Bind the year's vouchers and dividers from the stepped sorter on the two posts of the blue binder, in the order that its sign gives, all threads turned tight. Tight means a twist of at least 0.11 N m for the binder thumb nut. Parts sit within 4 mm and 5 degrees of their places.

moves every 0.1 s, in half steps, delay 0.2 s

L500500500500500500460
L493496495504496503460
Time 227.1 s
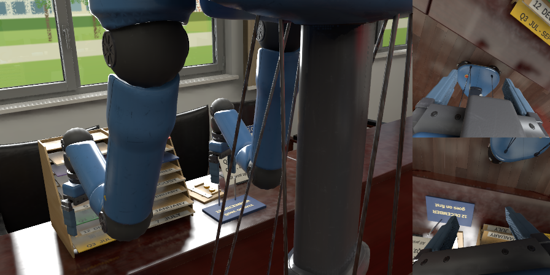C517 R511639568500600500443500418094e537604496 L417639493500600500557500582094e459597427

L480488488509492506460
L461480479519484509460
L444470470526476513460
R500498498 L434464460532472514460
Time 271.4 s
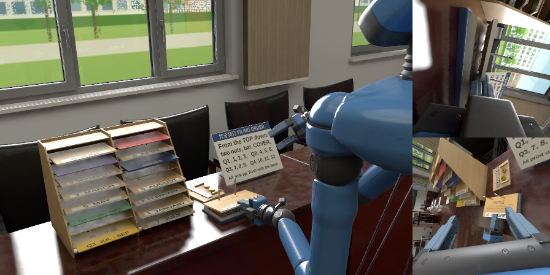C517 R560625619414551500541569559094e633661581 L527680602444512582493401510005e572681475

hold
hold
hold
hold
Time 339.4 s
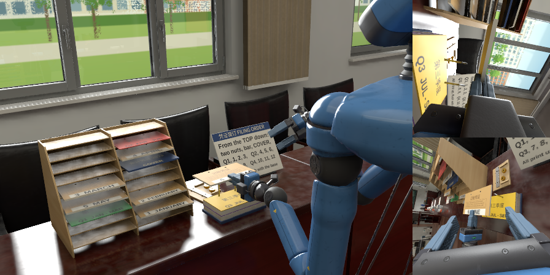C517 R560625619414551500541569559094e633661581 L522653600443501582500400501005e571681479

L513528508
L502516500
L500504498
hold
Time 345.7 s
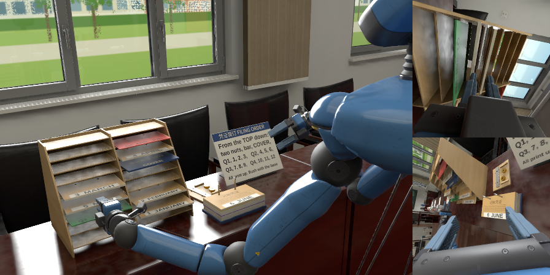C517 R560625619414551500541569559094e633661581 L409651550447500585500400500021e517661484

L483510528
L483504528
L484500524
L488500520
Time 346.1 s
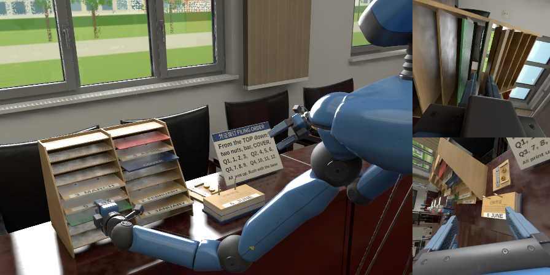C517 R560625619414551500541569559094e633661581 L405654557447500585500400500021e513657487

L494498513
hold
hold
L500500498500500500480
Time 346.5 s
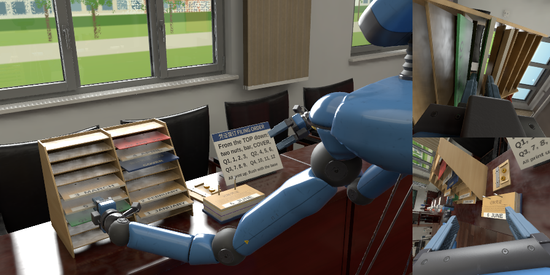C517 R560625619414551500541569559094e633661581 L403654560447500585500400500021e511655488

hold
hold
L500498500
hold
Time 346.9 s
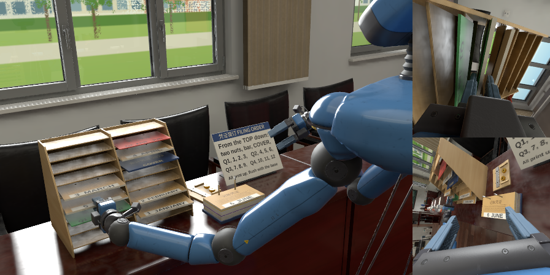C517 R560625619414551500541569559094e633661581 L403654560447500585500400500021e511655488

hold
hold
hold
L508496487
L519494473
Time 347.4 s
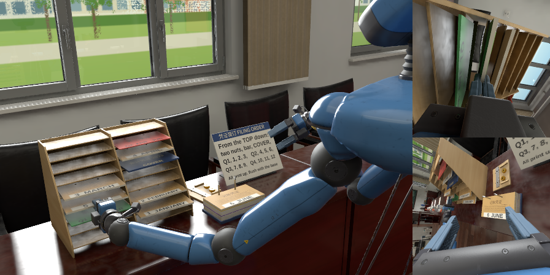C517 R560625619414551500541569559094e633661581 L403654560447500585500400500005e511655488

L529496458
L538498446
L546498433
L551496429
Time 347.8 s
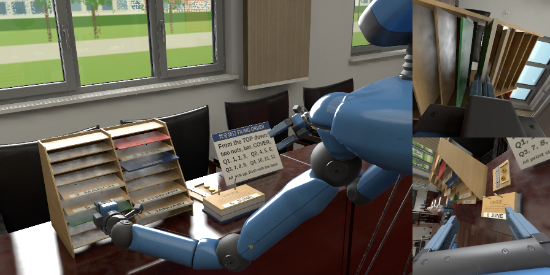C517 R560625619414551500541569559094e633661581 L408654553447501584500400501005e518661484

L546498435
L541498450
L552496482
L566496515500498500500
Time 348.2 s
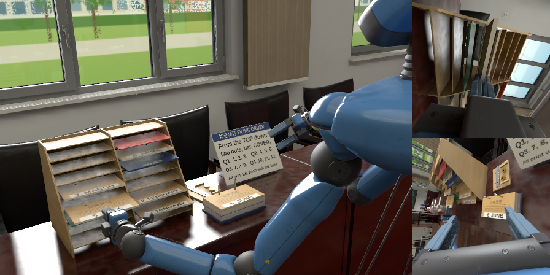C517 R560625619414551500541569559094e633661581 L419654537447501585500400500005e528669477

L581496538500496500500
L591494550502496500500
L592492554502496500500
L590494556500496500500
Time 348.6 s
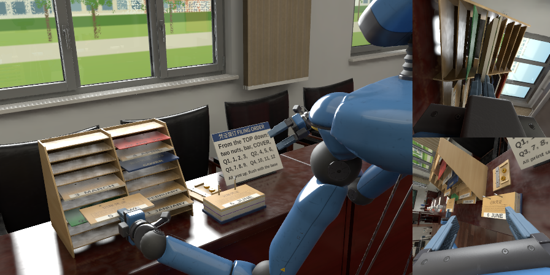C517 R560625619414551500542569559094e633661581 L434653542445501583499400501005e544676478

L590494558
L590494558502498500500
L590494558
L589496560
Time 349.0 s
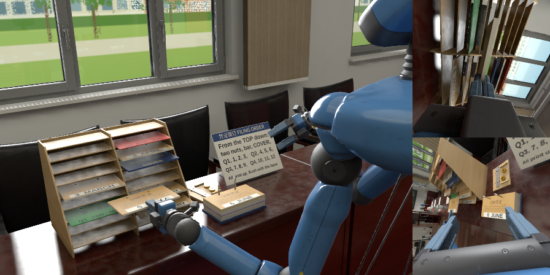C517 R560625619414551500542569559094e633661581 L454652555442501581499400501005e559680478

L589496560
L589496560500502500500
L589496560
L589498560500502500500
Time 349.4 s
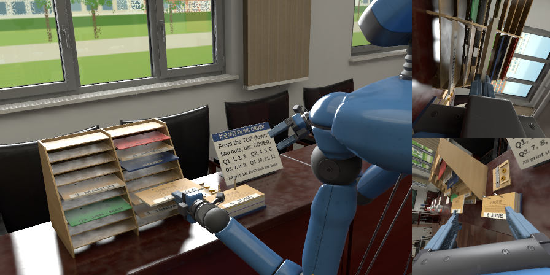C517 R560625619414551500541569559094e633661581 L474651568442501581499400500005e568681475

L589498560500504502500
L589500560
L591502560500504500500
L592502558
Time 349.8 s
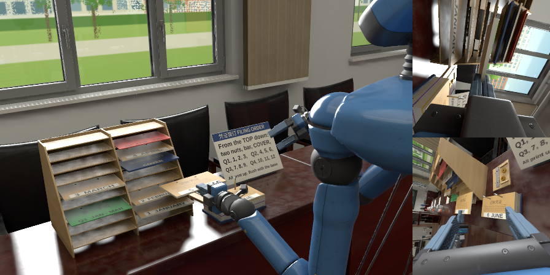C517 R560625619414551500541569559094e633661581 L497651583443501582499400501005e572681473

L590504558502502500500
L588508558
L580512552
L568514542
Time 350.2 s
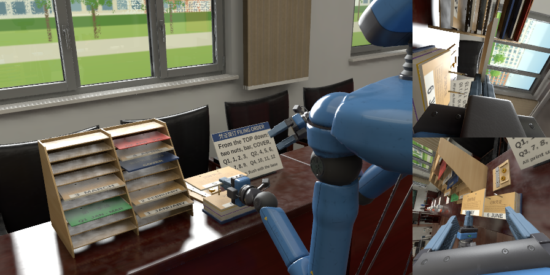C517 R560625619414551500542569559094e633661581 L515652594444501583499400500005e572681476

L540520525
L515524509
L504516501
hold
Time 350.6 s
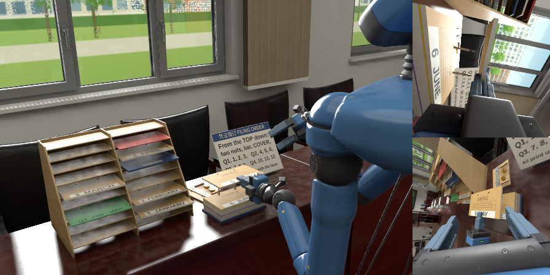C517 R560625619414551500541569559094e633661581 L527656602444501583499400500005e572681478

hold
hold
L498506502502500502500
L496512501
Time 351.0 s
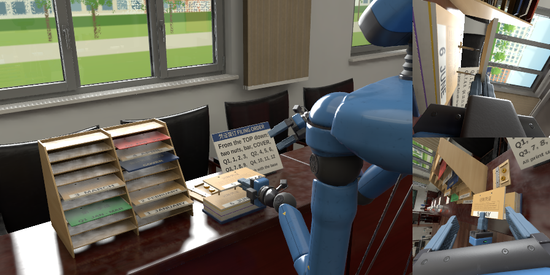C517 R560625619414551500541569559094e633661581 L527658602444501583499400501005e572681478

L496518499502500502500
L500520500
L500526500
L500532500498500500500
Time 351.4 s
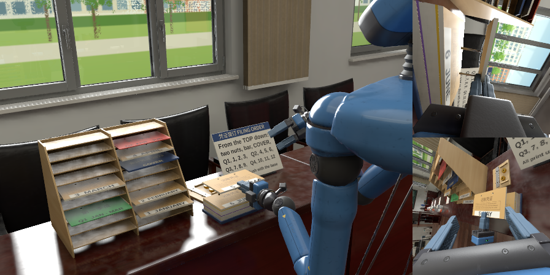C517 R560625619414551500541569559094e633661581 L527662602444499583501400499005e572681477

L498530500493500495500
L498528500487500492500
L498522502487500492500
L500514502489498492500
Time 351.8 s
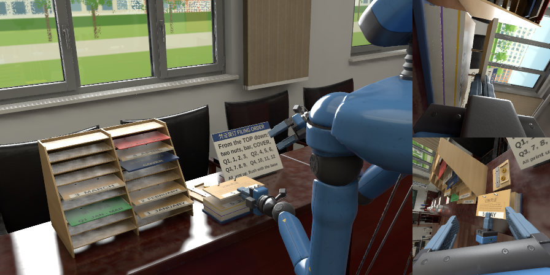C517 R560625619414551500541569559094e633661581 L527669602445507583497400506005e572681476

L500508502
hold
hold
hold
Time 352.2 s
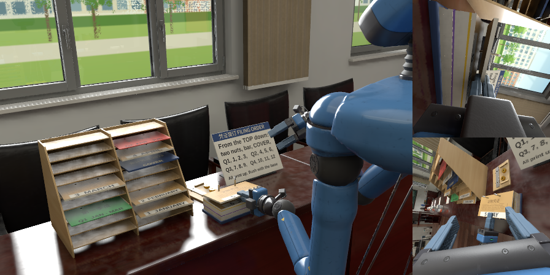C517 R560625619414551500541569559094e633661581 L527671602445511583494401510005e572681477

L498498500500500500512
hold
hold
hold
hold
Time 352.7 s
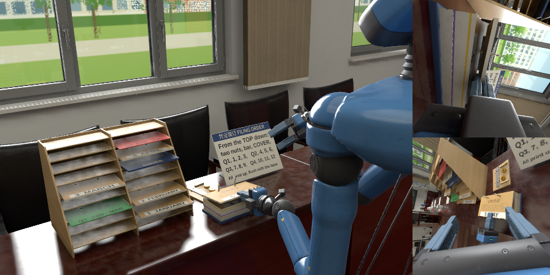C517 R560625619414551500541569559094e633661581 L527671602445512583494401510005e572681477

hold
hold
hold
L510500488
L519498473
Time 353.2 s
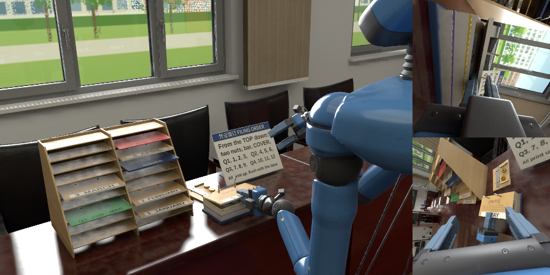C517 R560625619414551500541569559094e633661581 L527671602445511582494401510018e572681477

L524496464
L521490459500500500503
L490470464502500500500
L452452474
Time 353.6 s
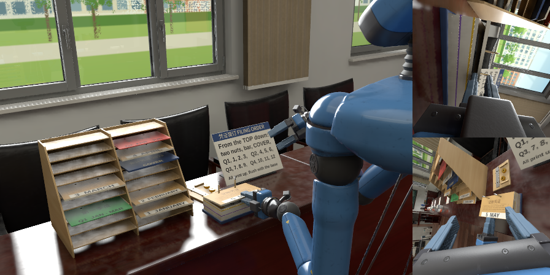C517 R560625619414551500541569559094e633661581 L531669594445511583494401510017e573681469

L425446485502498502500
L412442493504496503500
L407442498504496503500
L405444500504498503500
